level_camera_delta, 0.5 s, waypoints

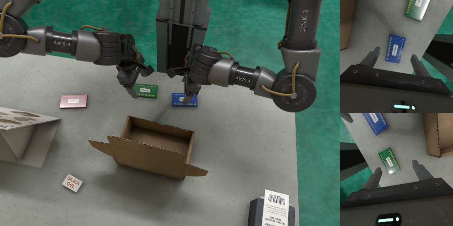R -85 837 507, 21 98 -4, -31 3 -95, 84. L 84 867 502, -17 98 1, 2 0 100, 84. Base. Camera 943, 3 90 43, 100 -3 0

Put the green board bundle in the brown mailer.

R510527533497475505500 L500501502500500500500 B500500500
